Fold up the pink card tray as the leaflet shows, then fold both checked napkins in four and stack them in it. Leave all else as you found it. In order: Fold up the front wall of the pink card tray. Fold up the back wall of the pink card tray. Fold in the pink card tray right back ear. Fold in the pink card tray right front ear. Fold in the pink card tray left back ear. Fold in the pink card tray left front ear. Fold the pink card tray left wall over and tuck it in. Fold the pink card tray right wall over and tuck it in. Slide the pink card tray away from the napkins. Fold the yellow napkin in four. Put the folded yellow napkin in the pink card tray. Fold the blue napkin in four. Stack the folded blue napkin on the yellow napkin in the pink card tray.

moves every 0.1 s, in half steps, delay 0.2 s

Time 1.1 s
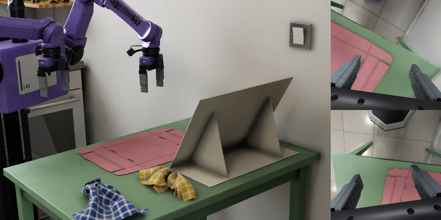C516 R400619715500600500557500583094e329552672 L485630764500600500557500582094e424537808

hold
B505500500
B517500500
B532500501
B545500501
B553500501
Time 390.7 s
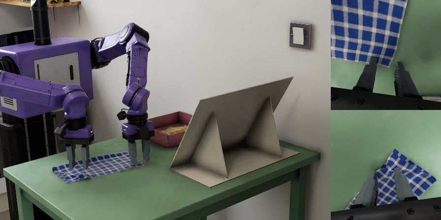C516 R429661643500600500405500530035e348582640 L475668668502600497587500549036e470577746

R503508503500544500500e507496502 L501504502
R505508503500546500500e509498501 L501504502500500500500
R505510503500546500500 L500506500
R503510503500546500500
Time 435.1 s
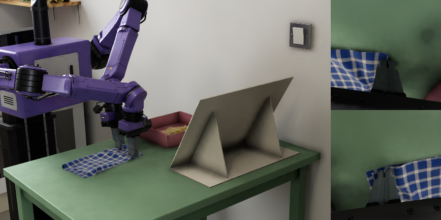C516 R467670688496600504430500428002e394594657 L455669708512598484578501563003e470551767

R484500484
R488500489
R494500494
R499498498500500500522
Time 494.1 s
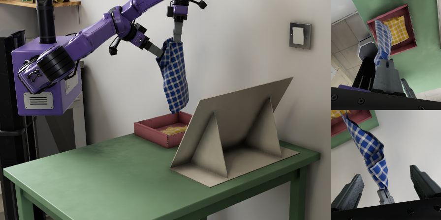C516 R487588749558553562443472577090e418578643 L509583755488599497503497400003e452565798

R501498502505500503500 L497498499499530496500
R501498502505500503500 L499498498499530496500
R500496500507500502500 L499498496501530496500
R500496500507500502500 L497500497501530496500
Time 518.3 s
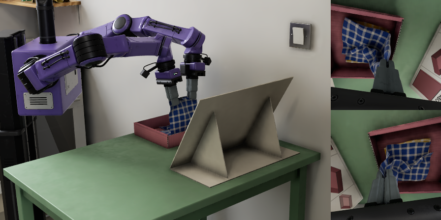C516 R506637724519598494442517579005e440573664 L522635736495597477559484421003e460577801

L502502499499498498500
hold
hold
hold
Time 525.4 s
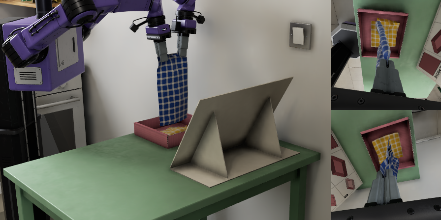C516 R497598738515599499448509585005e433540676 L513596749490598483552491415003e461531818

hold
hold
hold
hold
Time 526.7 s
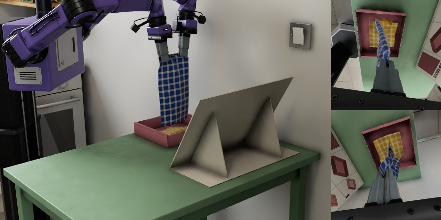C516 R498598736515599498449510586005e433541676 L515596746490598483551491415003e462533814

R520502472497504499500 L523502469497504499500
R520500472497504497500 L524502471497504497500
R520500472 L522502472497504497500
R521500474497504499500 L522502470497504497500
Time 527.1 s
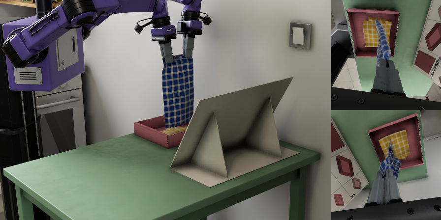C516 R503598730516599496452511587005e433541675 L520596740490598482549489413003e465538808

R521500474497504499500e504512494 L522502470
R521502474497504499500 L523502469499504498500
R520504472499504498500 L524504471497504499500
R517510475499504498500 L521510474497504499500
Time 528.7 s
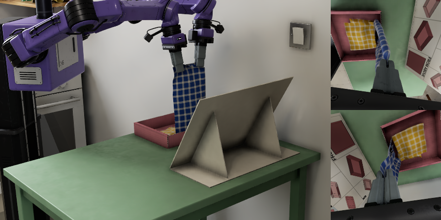C516 R511604720517598493455514588005e435546673 L528602729490597480545486412003e467555791

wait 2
R499500503 L499502503
R497500505 L497502505502500499500
R491502511505498503500 L491504511504498501500
R486504515508496504500 L487504519507496502500
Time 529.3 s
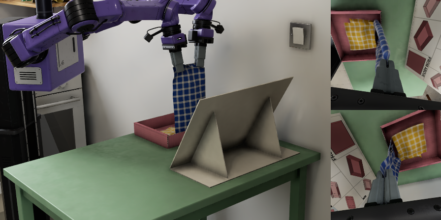C516 R511604720517598493455514588005e435546673 L528602729490597480545486412003e467554792

R483506518510494505500 L484506522509494503500
R484508520508494506500 L483508525510494505500
R485512520508494506500 L483512525510494505500
R487516517510494505500 L485516524510494505500
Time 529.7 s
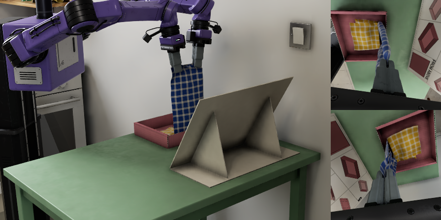C516 R508605724514599499452508588005e435547672 L526603733489598484548491413003e467550795

R488518515509494503500 L486518521508494506500
R487520513508494504500e503520489 L487520517508494504500
R489520512505494503500 L488522515505494503500
R489522512503494503500 L488524515504494501500
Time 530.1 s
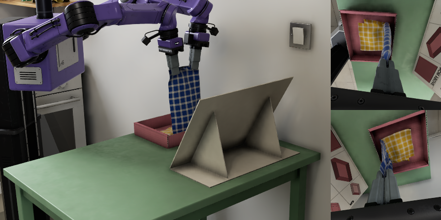C516 R506608726512599504449502586005e435549670 L523606737486598489551497414003e467548798

R491522511503494501500 L489524516503494501500
R491524511503496501500 L489524516503496501500
R489524512503496501500 L491522516503496503500
R490524514 L490522514
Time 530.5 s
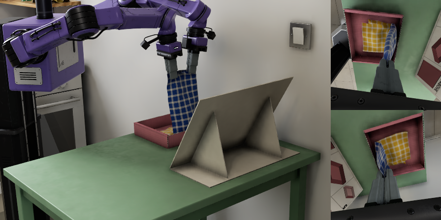C516 R504612728510599506446500584005e436551670 L521611739486599490554500416003e467546801

R489522512503498503500 L490524514503498503500
R490522514503498503500 L489524516503498501500
R490522514505496503500 L489524516504498501500
R490522514 L489522516504496501500
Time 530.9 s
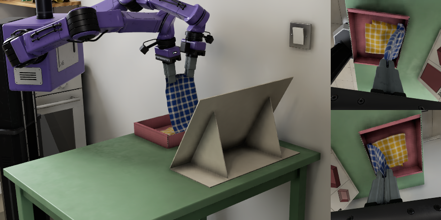C516 R503617731509599508445498583005e436553670 L519615742484598492555502417003e468545803

R489522512503498501500 L490522514
R489522512503498501500e505516496 L490520514503498503500
R492516509503498501500 L493514511
R496508506 L496510508
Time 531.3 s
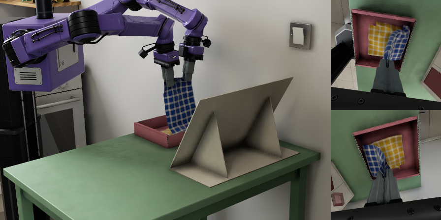C516 R501621733508599510443496582005e437555670 L517619744484598494557504418003e468544805

hold
R498500501
hold
hold
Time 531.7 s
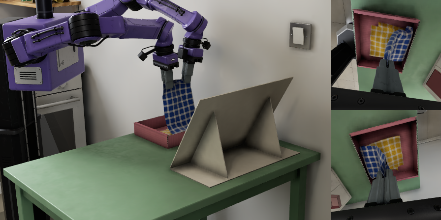C516 R500622734507599511443495582005e437556669 L517620745483598494557505418003e468544805

R498500501 L499500503
R497500503 L497500503502498499500
R494498508 L494498508
R491496511501498502500 L491498511
R488496515 L488498515
R488496515503498501500 L489498516
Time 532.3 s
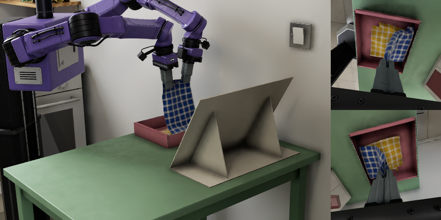C516 R499622735507599511443495582005e437556669 L515620747483598495557505418003e467543806

R488496515 L489496516501498502500
R488496515 L489496516503498501500
R488498515 L489498516
R488498515 L489498516
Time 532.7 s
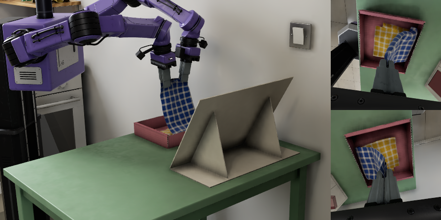C516 R497621737506599512442494581005e437555670 L514619749482598495558506419003e467540809

R491498511501498502500 L491498511
L494498508
R499498503
hold
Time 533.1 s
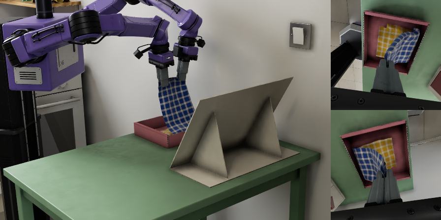C516 R496621740506599512442493581005e438554671 L512619751482598495558506419003e466538811

hold
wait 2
R497498499
hold
hold
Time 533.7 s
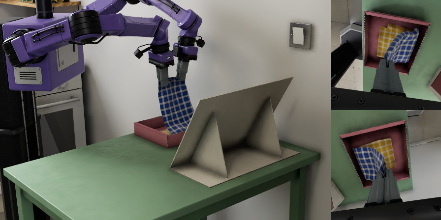C516 R496621740505599513441493581005e438554671 L512619751482598495558507419003e466538811

hold
R499498498 L502498499
R501496497 L503496497
R504490494502502499500 L506490494503500501500
R506484492503502501500 L508486491
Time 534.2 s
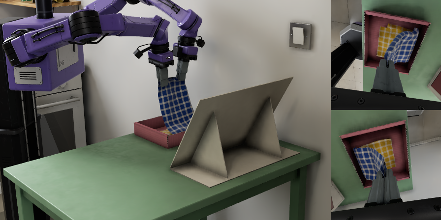C516 R496621739505599513442493581005e437554670 L512619751482598495558507419003e466538811

R507480489 L509484489503502503500
R508480487503500501500 L508482487
R508480487503502501500 L509482489504502501500
R508480487503502503500 L511480488504502501500
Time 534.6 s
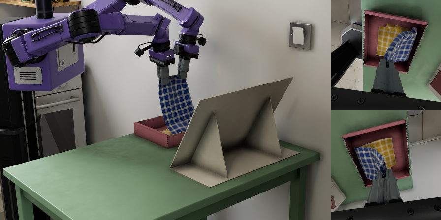C516 R497618738505599514442492581005e437553670 L513616749480598497557509419003e466540808

R508480487503502503500 L511480488
R509480489e498506494 L510480486503502501500
R508480487503502501500e497504492 L511482488503500501500
R508480487503502501500 L511480488503502503500
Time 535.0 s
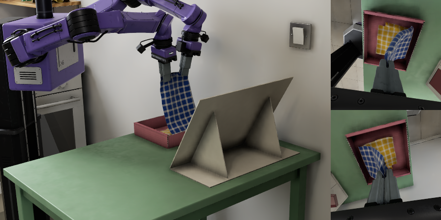C516 R498615736504599516443489582005e436553669 L515613747480598499557510418003e466542804

R509478489504502501500 L509482489
R507480489503502501500 L509482489504502501500
R506484492503502501500 L508486491
R503490495 L504492494
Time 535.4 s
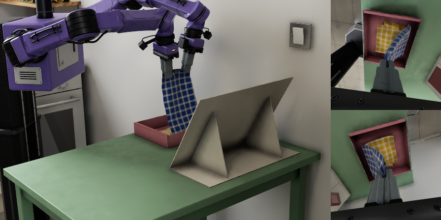C516 R500611734503598517444487582005e436553668 L517609745478598500556513418003e467545800

L503496497
hold
hold
hold
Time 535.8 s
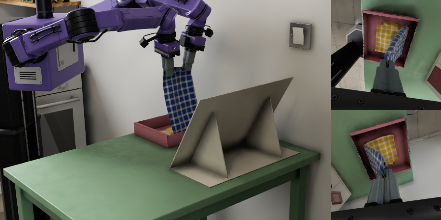C516 R501610733503598518445486582005e436553668 L518608744478598501555514418003e467546798

hold
L499502503
R498504501 L499504503
R495510504500498500500 L496510506500498500500
R492516507 L492516509
R491520509 L491520511
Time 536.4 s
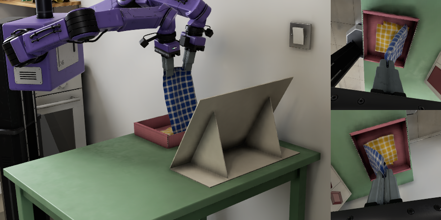C516 R501610733503598518445486582005e436553668 L517608744478598501555513418003e467546799

R491522509500498500500 L490522514500498500500
R491522509 L492522513
R491520509500498500500 L491522511
R491520511497498499500 L491522511499498498500
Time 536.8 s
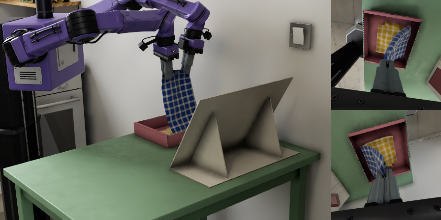C516 R499614734502598518444486582005e436554668 L516612746478598501556513419003e467544802

R491522511 L491524511
R491522511497498499500 L491524511497498497500
R491522509497498499500e501512497 L491522511
R491522509 L491520511497498499500
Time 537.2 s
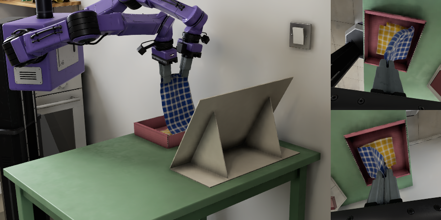C516 R498618736503599517443488581005e437555669 L514616748479598500557513419003e467542805

R491522509497498499500 L491522511497498499500
R491520509499498496500 L489522512
R489520512 L490522514497498499500
R489520512497498499500 L490520514
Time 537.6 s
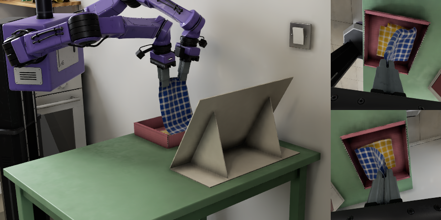C516 R496622738503599516442489581005e437557669 L512620750480598498558510419003e467541808

R489520512497498499500 L490520514499498496500
R491520511 L492520513
R489520512497500499500 L492522513
R489520512497500499500 L490522514497500499500
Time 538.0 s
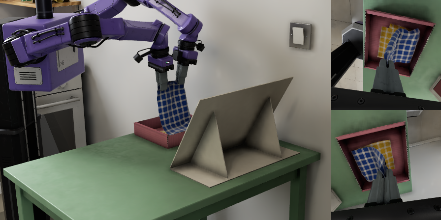C516 R495626740504599514441491580005e438557670 L511623752481598497559509420003e466540811

R491518511 L492520513497498499500
R494514508499498498500 L493514511
R496508506 L496508508
L499504503
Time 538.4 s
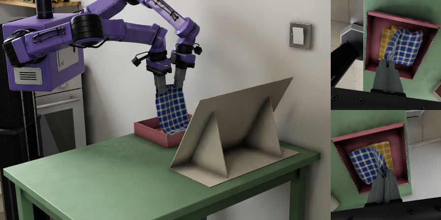C516 R493629742505599513441492580005e439557671 L509627754482598495560507420003e467539813

hold
hold
hold
R498500501 L499502503
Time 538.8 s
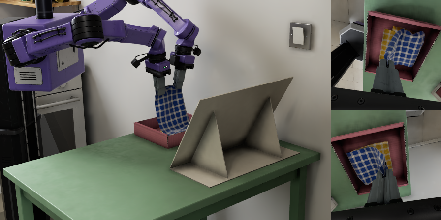C516 R493630743506599513440493580005e439558671 L509628755482598495560507420003e467539813

R497502503 L497502503
R494504508 L494506508
R489508512 L492508513
R488510515e503504503 L491510516
R489510516e506510504 L489510516
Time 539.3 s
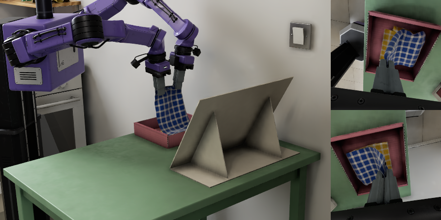C516 R492631743505599513440493580005e439558672 L508629756482598495560507420003e466539814

R489510516 L489512516
R486510515 L489512516
R486510515 L489512516
R486510515 L489510516
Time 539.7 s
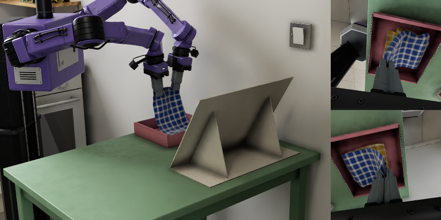C516 R490633746505599513440493580005e440559673 L506631758482598495560507420003e466537817

R489510516 L489510516
R489508516 L489510516
R487508517 L489510516
R488508515 L489510516
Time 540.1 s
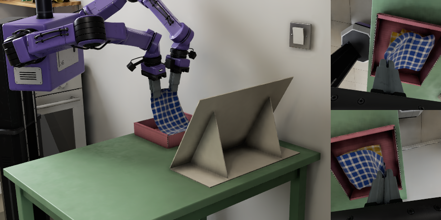C516 R488635750506599513440493580005e441559674 L504633761482598495560507420003e466536819

R489506512 L490508514
R494504506
hold
hold
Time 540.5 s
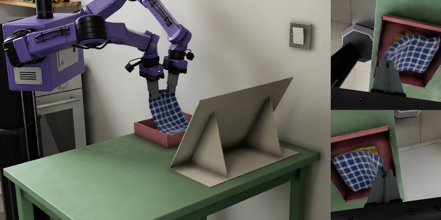C516 R486636752506599513440493580005e441559675 L502634764482598495560507420003e465536821

L500500500
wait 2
R498500501 L499500503
R497500503
R496500506 L496500506
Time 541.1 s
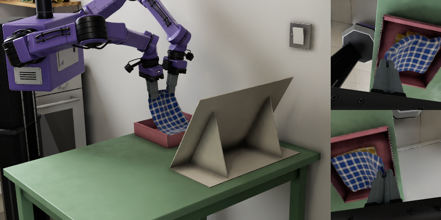C516 R486636752506599513440493580005e441559675 L502634764482598495560507420003e465536821

R492498509 L494500508
R491498509 L493500511
R491498511 L492500513
R491500511 L492500513
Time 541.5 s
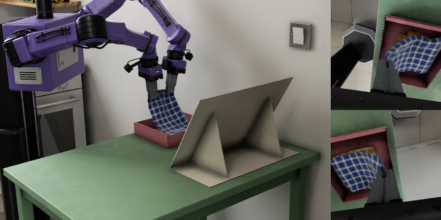C516 R485636753506599513440493580005e441558676 L501634765482598495560507420003e465535822

R491500511 L492500513e497498518
R489500512 L492500513
R489498512 L490500514
R489498512 L491500511
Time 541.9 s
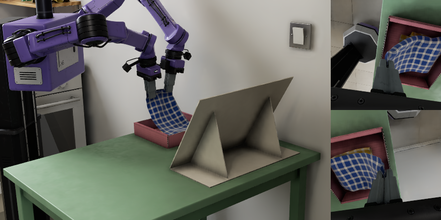C516 R483636755506599513440493580005e442558677 L499634767482598495560507420003e464534824

R491500511 L491500511
R494500508 L494500508
hold
R498498501
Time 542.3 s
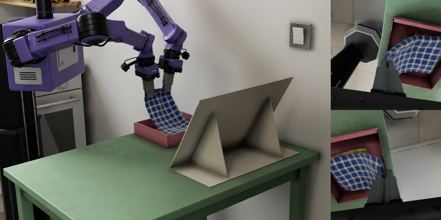C516 R482636757506599513440493580005e442557679 L498634769482598495560507420003e463533826

hold
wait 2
R501500497 L502500499499500498500
R504500494 L505502496
R511502488497498499500e500508494 L511502490499498498500
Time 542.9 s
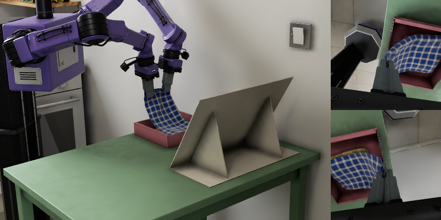C516 R482636757506599513440493580005e442557679 L498634769482598495560507420003e463533826

R516502480497498497500e499508492 L517502482497498499500
R522502476495498497500e499508492 L522502478497498497500
R525500473497498497500 L523502475496498495500
R525500473497496497500 L523502475496496495500
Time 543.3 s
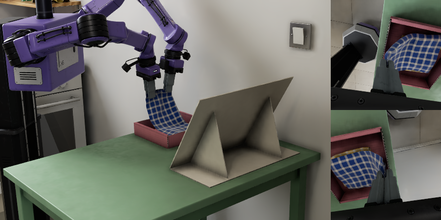C516 R484637755507599512439495579005e442558678 L500634767483598494561506421003e464535825

R523500473497496497500 L523502475497496497500
R523502473 L523502475497496497500
R525504473497498499500 L524504477499496498500
R523506475500496500500 L522506478500496500500
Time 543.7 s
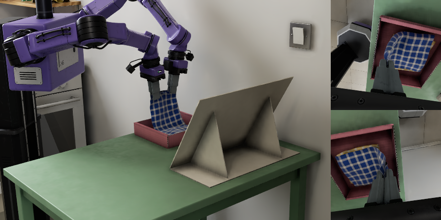C516 R489637750508599510437497578005e442559676 L504635762485598491562503422003e466537822

R522506476 L522506478503496501500
R522506476503496501500 L522508478
R521506474 L522506478503496501500
R521508474503496503500 L520508479503496501500
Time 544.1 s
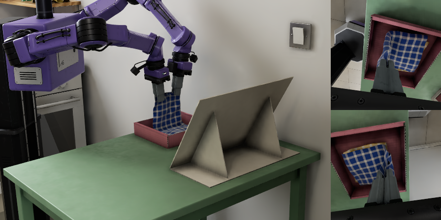C516 R493638746507599510436497577005e441561674 L508636758484598492564504423003e468540817

R522508476e501524489 L522510478503496501500
R522512476503496503500e501526489 L520514479503496501500
R522514476 L520516479503496501500
R522516476503496501500 L518516479503496501500
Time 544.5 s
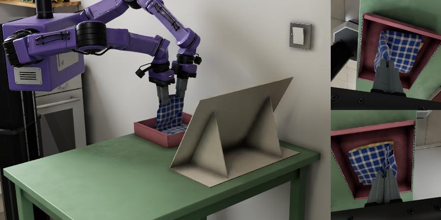C516 R497640741505599512434494575005e441564673 L512637754483598493566506425003e470545812

R520516479503496501500 L519518481503496501500
R520516479503496503500 L519518481503496501500
R518518479 L519520481503498501500
R516520480503498501500 L515522482504498501500
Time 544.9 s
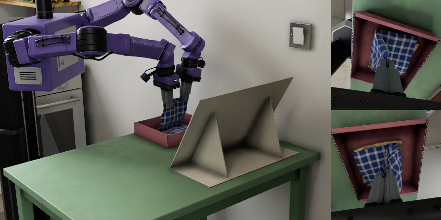C516 R501643737503599514433492573005e442568672 L515640751482598494567508427003e471550807

R515524480503498501500 L513524483504498501500
R513524483503498501500 L514524485503498501500
R515524482503498503500 L514526485503498501500
R514526485 L514528485503498501500
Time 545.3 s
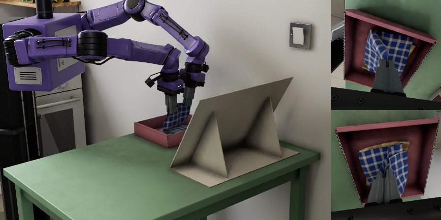C516 R504647734502599515432490572005e442571671 L518644748481598495568510427003e472557802

R514526485503498501500 L515528487503498501500
R512528485503500501500 L513530487503498501500
R508530487503500501500e502528499 L511530488
R507530489503500501500 L507532489503500501500
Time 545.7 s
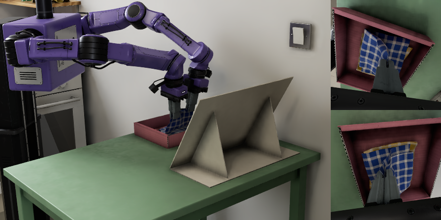C516 R506652731500599517431488572005e442574672 L520649745479598496569512428003e473564798

R505530490 L508530491503500501500
R506522492 L506522494
R503514495 L503514497
R501504497500500500500
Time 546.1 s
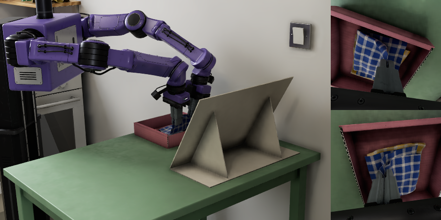C516 R507657729499598518431486571005e442579672 L522655743478597498569514429003e472572794

L500502500
hold
hold
hold
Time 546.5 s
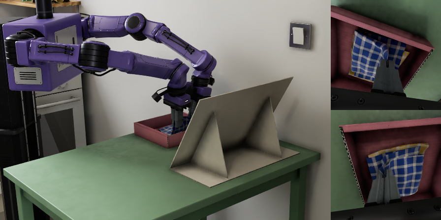C516 R507657729499598518431486571005e443579672 L522655743478598498569514429003e472573794

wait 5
R499500498 L500502500
R499502498 L500504500
R501508497 L502508499
R501512497 L502512499
R501516497 L503516497
